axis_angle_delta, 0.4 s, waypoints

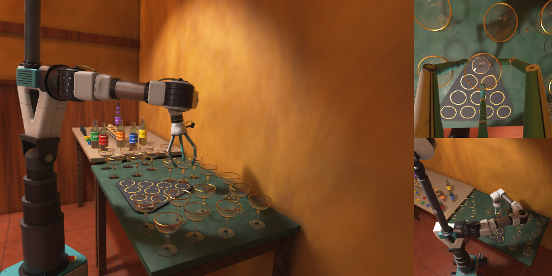R 485 -387 136, 13 -15 -98, -79 -61 -2, 79, tips 0 -46 199, 41 23 199, -39 22 199. Base. Camera -574 -1139 534, 84 50 -20, 52 -85 7

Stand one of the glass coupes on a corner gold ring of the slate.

position: 0.1 0.0 -1.3; gripper: 6.4; thumb: 0.0 1.3 -0.1; index: -1.6 -1.2 -0.2; middle: 1.4 -0.9 -0.2
base: 0.0 0.0 0.0
